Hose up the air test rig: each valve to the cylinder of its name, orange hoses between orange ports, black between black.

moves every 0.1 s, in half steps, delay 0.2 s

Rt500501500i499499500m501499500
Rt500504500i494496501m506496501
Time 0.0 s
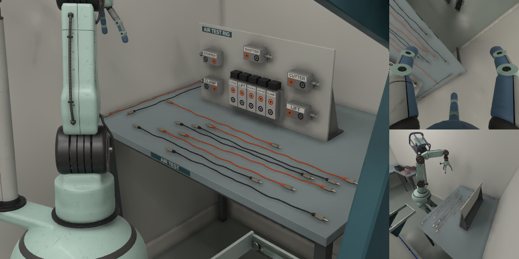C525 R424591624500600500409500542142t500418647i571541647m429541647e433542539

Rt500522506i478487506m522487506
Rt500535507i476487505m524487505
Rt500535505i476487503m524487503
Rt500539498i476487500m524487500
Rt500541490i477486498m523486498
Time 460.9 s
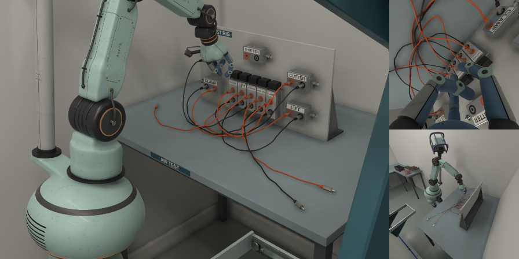C525 R512640673523593529557463574026t500528602i515509647m485509646e450546591

R415498557489474509500
R415504560488474510500
R417510564487474507500
R418516566487474507500
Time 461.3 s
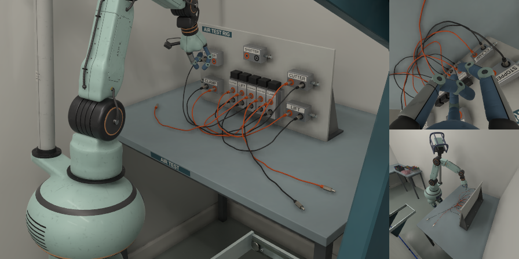C525 R492638684513596524543473586026t500528602i515509647m485509646e449548598

R422524567487474507500
R425530567487474505500
R429540565489476503500
R432548562489478503500
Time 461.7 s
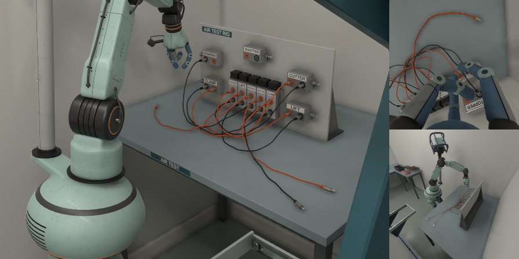C525 R474642699504599515526484595026t500528602i515509647m485509646e448555612

R442556558489480503500
R450564552492482503500
R461568540496486502500
R471566528497490500500
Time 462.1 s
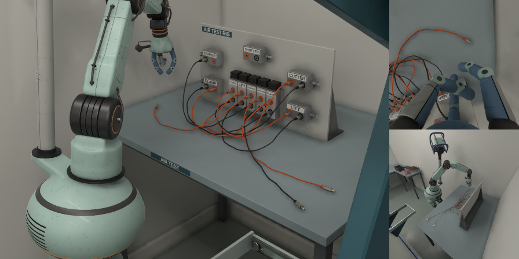C525 R460653712501600506510494599026t500528602i515509647m485509646e446566628

R482560516497496500500
R490552510
R496542504
R499532501
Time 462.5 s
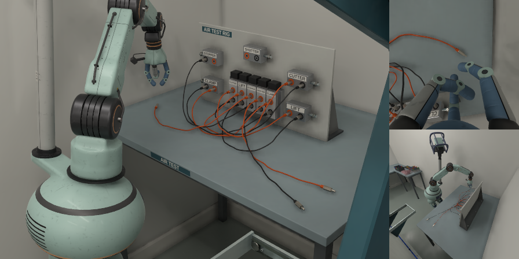C525 R454667717500600503504497600026t500528602i515509647m485509646e445574635

R500518500
hold
hold
hold
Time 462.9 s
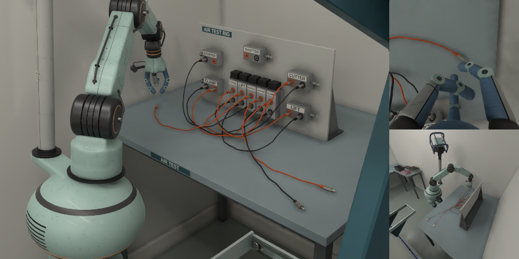C525 R453673718500600503504497600026t500528602i515509647m485509646e445576637

hold
R494514500500502500500
R489530497500506500500
R487540496500510500500
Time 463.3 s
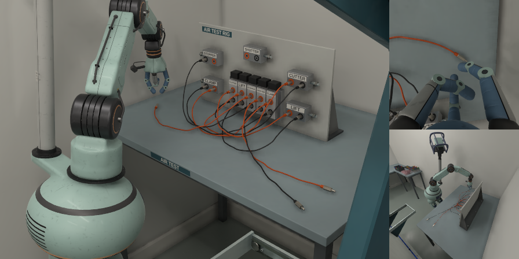C525 R453674718500600503505497600026t500528602i515509647m485509646e445576637

R490544496501510501500
R494542497501506501500
R496538499
R497532500
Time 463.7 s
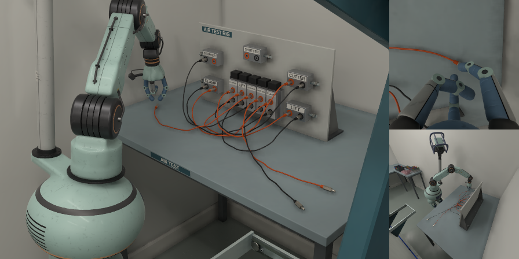C525 R451683717500600504511496599026t500528602i515509647m485509646e444579639

R499524499
R500514500
R500508500
R500504500
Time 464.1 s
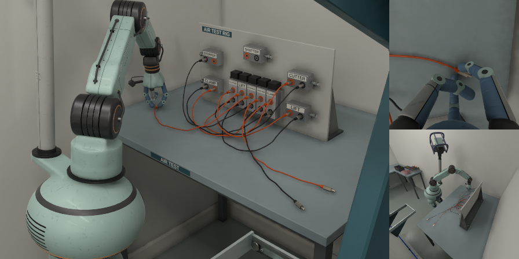C525 R450689717500600504512496599026t500528602i515509647m485509646e444581641

hold
hold
hold
Ri494497500m506497500
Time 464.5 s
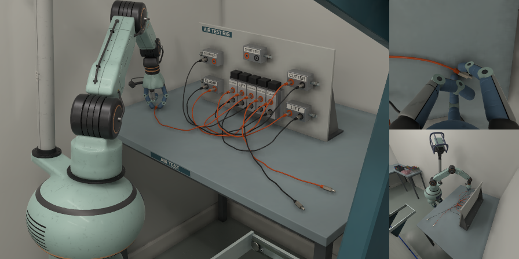C525 R450689717500600504511496599026t500528602i515509647m485509646e444581641

Ri488493493m511494494
Ri488493493m512493494
Ri488493493m512493493
Ri488495492m512495492
Ri487497492
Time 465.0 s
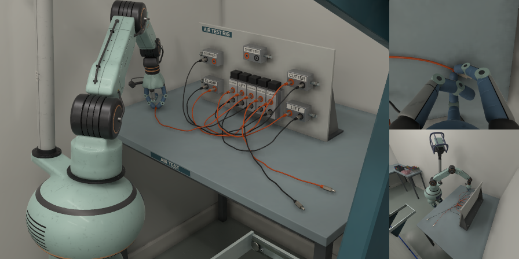C525 R450689717500600504511496599015t500528602i509502643m491503643e444581641

Rt500500498i487499493m512498493
Rt500499497
hold
Ri487501494
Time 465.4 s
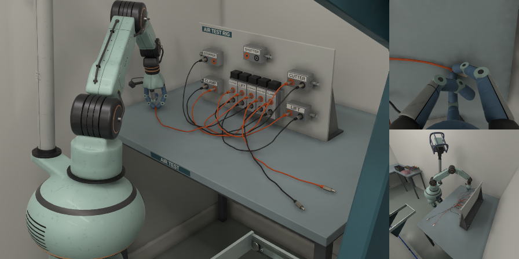C525 R450689717500600504511496599014t500528600i509500643m491502643e444581641

hold
hold
R501502501490502502500
R500502503482502502500
R500504503476500502500
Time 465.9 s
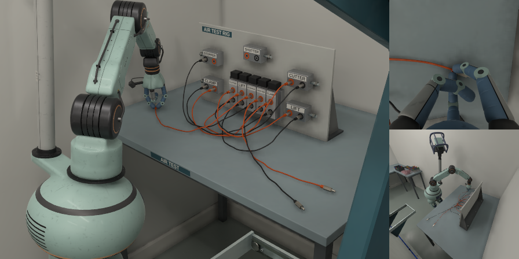C525 R450689717500600503512497599014t500527599i509500643m491502643e444583642

R500504503479498502500
R500502503487500502500
R501498501
R500490500
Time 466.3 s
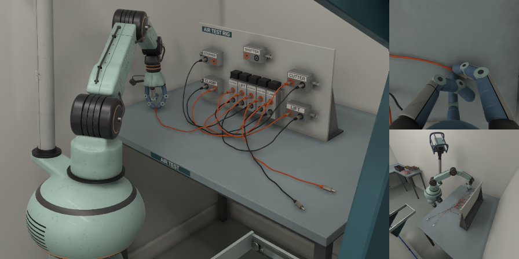C525 R450690717498599488512513599014t500527600i508500643m491502643e444591647

R500478500
R500470500
R500464500
R500462500
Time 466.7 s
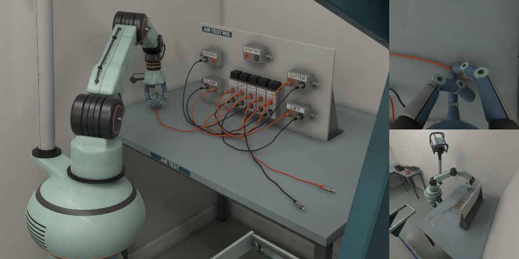C525 R451686717498599487512514598014t500527599i508501643m491502643e444590646

R500464500
R500476500
hold
hold
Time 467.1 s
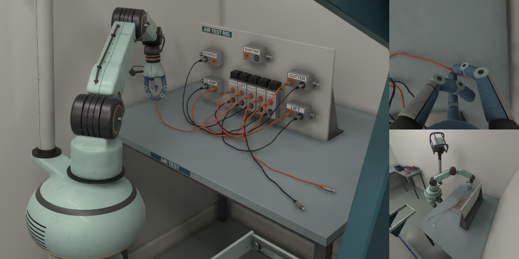C525 R451679717498599487512513598014t500527600i508501643m491502643e444587644

hold
hold
R504476496500504500500
R508448491503510500500
R514428486504518498500
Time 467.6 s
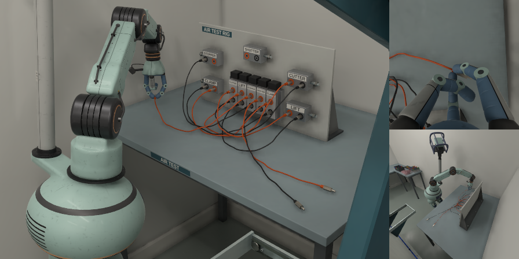C525 R451678717498599486512514598014t500527599i508501643m491502643e444586644

R521418481507524498500
R528414477507526498500
R533410474507530498500
R539410471508534497500
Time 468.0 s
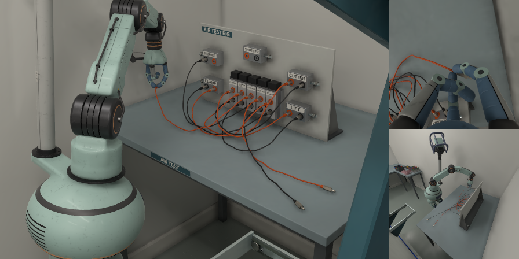C525 R454661714497600491527509596014t500527599i508501643m491502643e446574635

R545414471507536496500
R553420468507536496500
R560430469508534494500
R573442470507532493500
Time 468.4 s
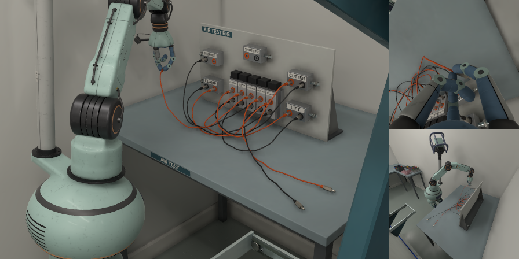C525 R464642707499600498551502586014t500527599i508501643m491502643e448563624

R584458473506532494500
R587488487504528496500
R586512499504522496500
R571534510501514496500
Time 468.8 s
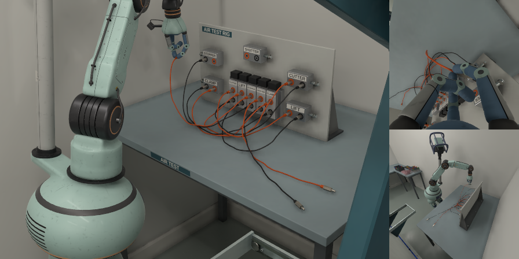C525 R481631702503600504571495571014t500527599i508501643m491502643e453560618

R554542516500508497500
R541540520
R532534519501500499500
R519526515
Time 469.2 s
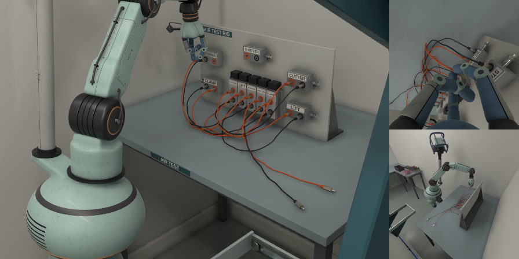C525 R495638704505600504577494563014t500527600i508501643m491502643e459567623

R512518511
R506510506
hold
hold
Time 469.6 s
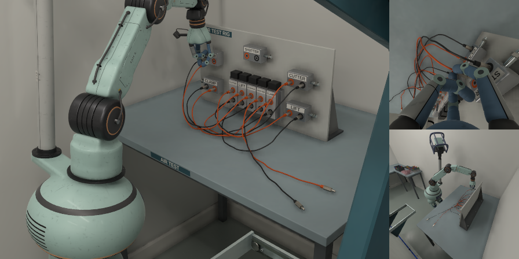C525 R499643707505600504577493563014t500527599i508501643m491502643e461570626

hold
R510496501t500501502
R518492501499498501500t500501503
R516494501497498503500t500501502
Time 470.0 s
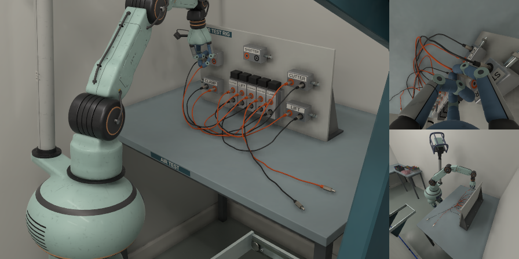C525 R500643707505600505577493564014t500527599i508501643m491502643e461571626

R511502503t500500499
R509506503t500500498
R507506501
R508506500
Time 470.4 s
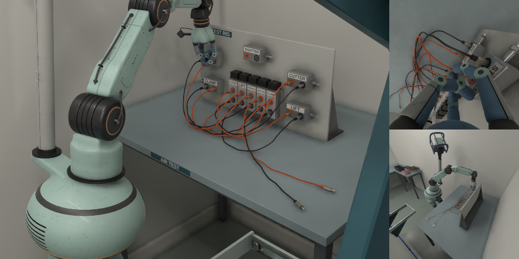C525 R503643708504600504576495564014t500528601i508501643m491502643e463573628

R508506500
R507504501
R507502504
R506498506501500499500
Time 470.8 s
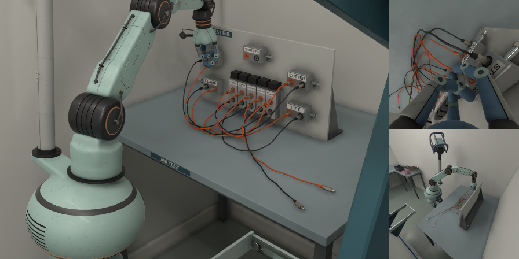C525 R505644708504600504576495564014t500528600i508501643m491502643e464575628

R503496506504500496500
R503494506508500491500
R504492504510500487500
R503492503510500487500
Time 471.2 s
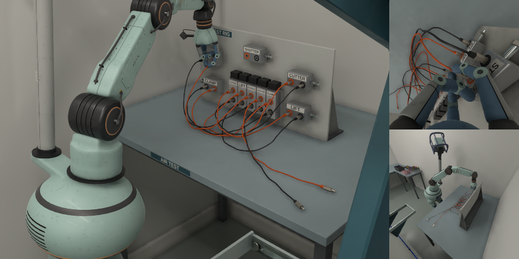C525 R505644709506600505576492564014t500528600i508499642m490500642e463573627

R502492504511500488500
R502490504512500487500
R500490503510500487500
R502494504507500490500
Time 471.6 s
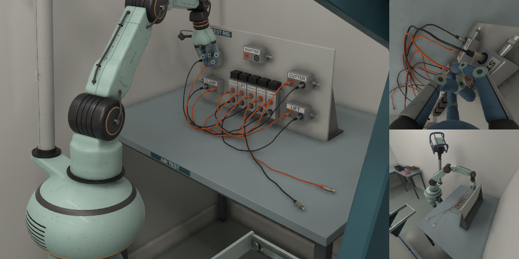C525 R505643709515598513575480563015t500528600i508497642m490499642e460567623

hold
hold
R503498503
hold
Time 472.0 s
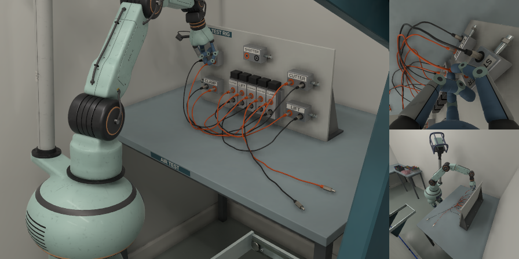C525 R505642709520597516574474562015t500528600i508497642m490498642e458565621

hold
R503500503507500493500
R503500506512500487500
R502500504514500486500
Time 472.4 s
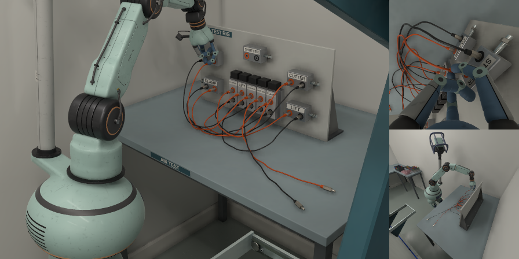C525 R505642709521596517574473562015t500528600i508497642m490498642e458564620

R504500504514500483500
R507498507511500486500
R509496511508500491500
R512496514507500493500t500500502
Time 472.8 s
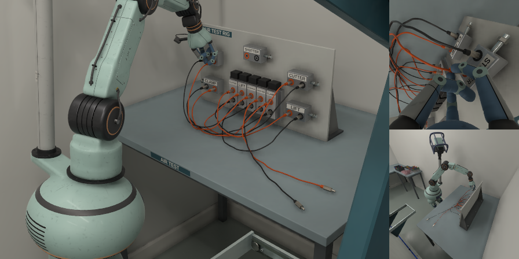C525 R506642710531591526570459559016t500528600i508496642m490497641e455560616

R513496512m511505497
R512496511i491508498m510507498
Rt500500498i491509499
Ri492510500m510509499
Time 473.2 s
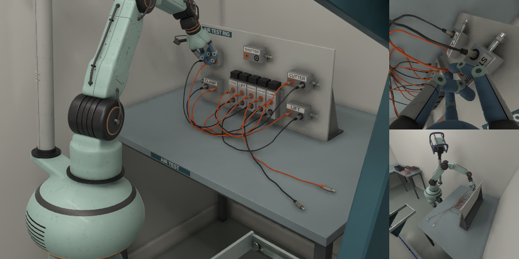C525 R507641711534590528569456558019t500528602i508492640m489493640e455560616

Ri492511500m509510499
hold
R506500503
R501500499500500500500
R497502497497500503500
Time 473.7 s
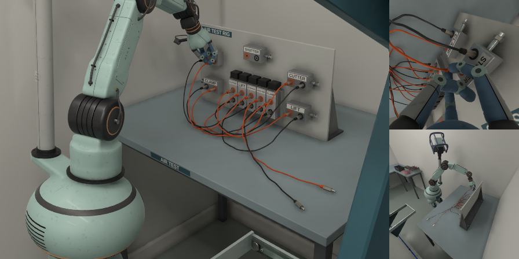C525 R507641711534590528569455558019t500528600i508492640m489493640e455559616

R494502494499500504500
R493502493499500504500
R493502493t500500503
R494500494499500501500t500499500
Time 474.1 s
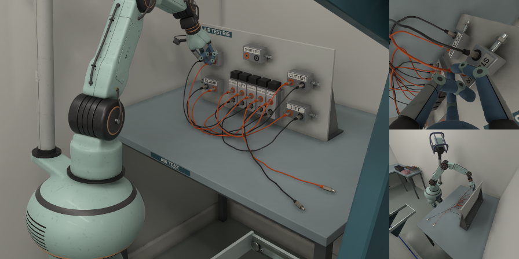C525 R505642709532591527570458558015t500528600i508499642m490500642e455559615

Rt500500499i491502497m509500496
Ri491502497
Ri491503497m509500496
Rt500500501i491504497
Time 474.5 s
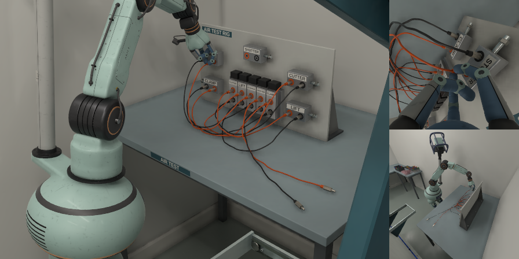C525 R504642708531591526570459559016t500528599i509503644m490504643e454559615

hold
Rt500500502i507504499m493504499
hold
Rt500501502i508503499m492503499
Ri509504500m493504500
Rt500500498i503502502m498501502
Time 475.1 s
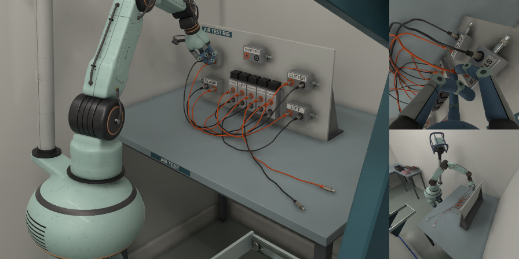C525 R504642708531591526570459559023t500528602i513506643m485507642e454558615

Ri500501503m503500502
Ri496500502m505498502
Ri497500502m504499503
Rm501500502
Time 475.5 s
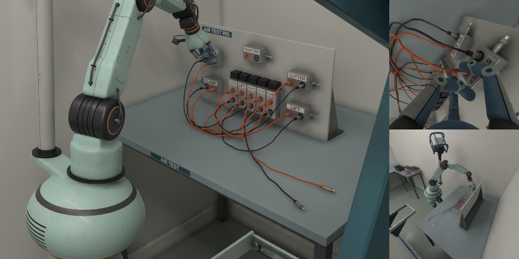C525 R504642708531591526570459558029t500528600i518509645m483509644e454558615

Rt500500501
hold
Rt500500502
Rt500500502
R499502499501498499500
R496506493501494499500
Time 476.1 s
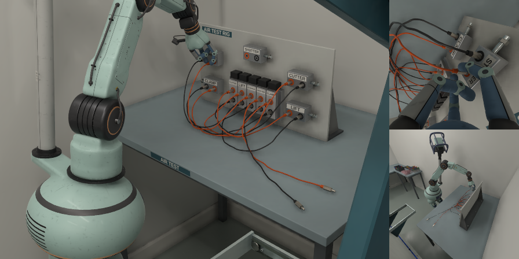C525 R504642708531591526570459558026t500528602i515509647m485509646e454558615

R493506487503490497500
R491506486503490497500
R493506490503492497500
hold
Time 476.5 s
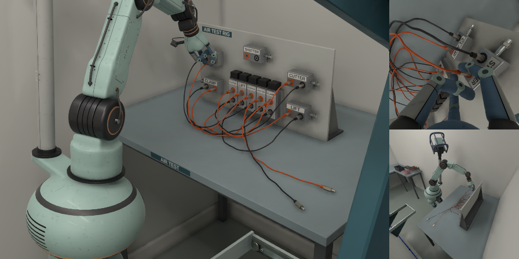C525 R503643706531590530566457562026t500528602i515509647m485509646e453556612

hold
Ri493496500m507496500
Ri486492493m513493494
Ri486492492m513492493
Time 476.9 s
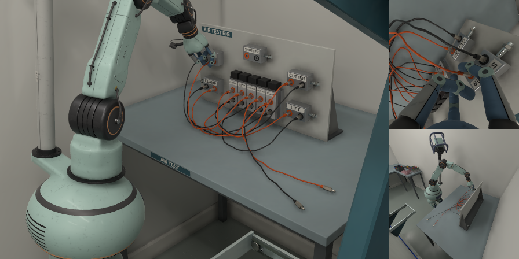C525 R503643706531590531564456563025t500528602i514508647m486508646e453556611

Ri486492491m514492491
Ri486493491m514493491
Ri486494491m514494491
Rt500500499i486495491m514495491
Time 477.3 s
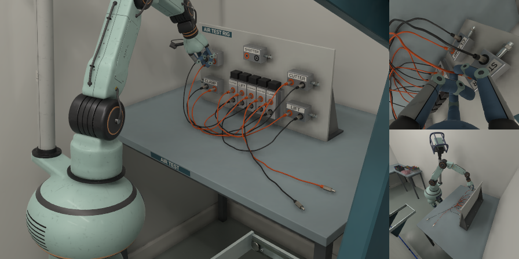C525 R503644706531590531564456563013t500528603i507502643m492502643e453556611

Rt500500497
Rm514495491
R498500496i486495491
Rm514494491
Rt500500501
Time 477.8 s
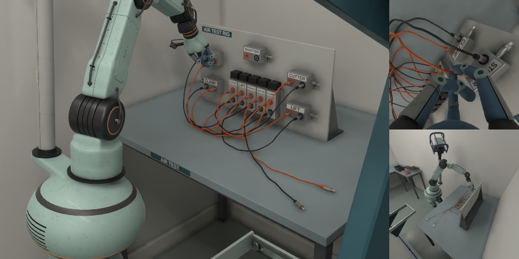C525 R503644706531590531564456562013t500528600i507501643m492502643e453556611

R499500499i486495491
R500498503t500500502
R503496508t500500502i486495491m514495491
R507496510
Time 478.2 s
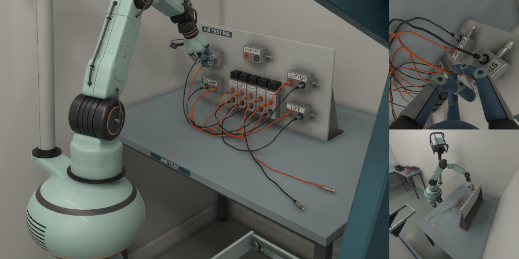C525 R503643706531590531564456562013t500528601i508500642m492500642e453556612

R512498511t500500498
R514500514i487499493m513499493
R516500515i488501494m512501494
R517500517i489503496m511504496
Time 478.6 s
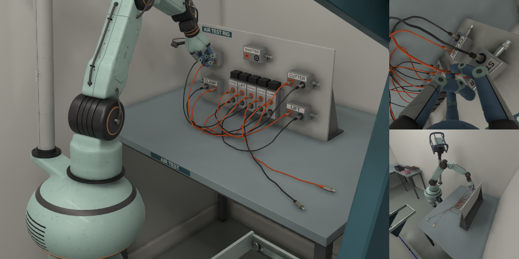C525 R504643708531590531564456563016t500528600i507494640m492494640e454557613

R519500518i490506497m510506497
R520502519
R522502521
R520502519t500500502
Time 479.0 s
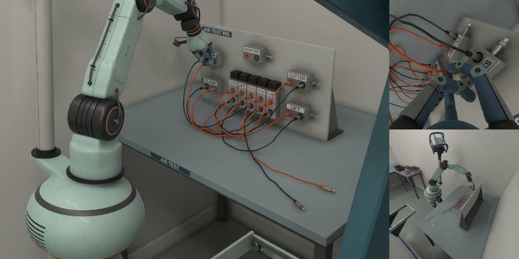C525 R506643710531590531564456563022t500528600i507488637m492488637e456559615

Rt500500503
Rt500500502
Rt500500499
R512500511t500499497
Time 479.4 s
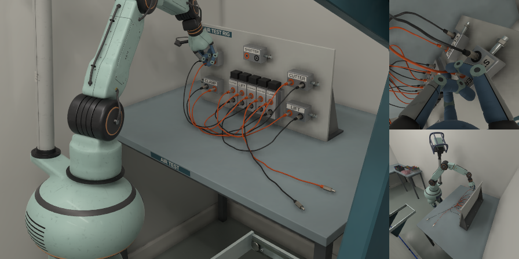C525 R507643711531590531564456563023t500528602i507487636m492487637e456560616

R503500503
R494502494
R490502490
R488500489t500500501i489506497m511506497
R490500490t500501502i488503495m512503495
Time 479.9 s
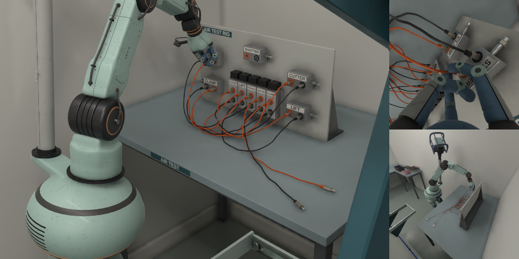C525 R506643709531590531564456563016t500527599i507493639m492493639e455558614

R491500492i487500493m513499493
Rt500501502i489499494m510500495
R496498496m510498494
Rt500500498i489497493m511497493
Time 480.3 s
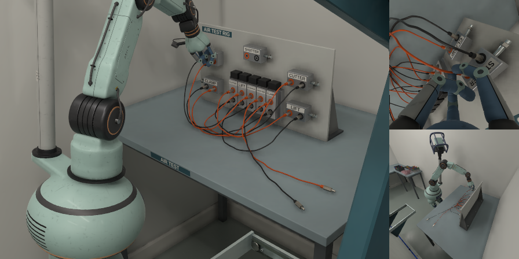C525 R504643708532590531564456562013t500528601i508500642m493500642e454557613

Rm512496492
Rt500499498i506507504m494507504
Ri507508505m492508505
Ri510510506m487513507
Rt500500501i508508503m488511505
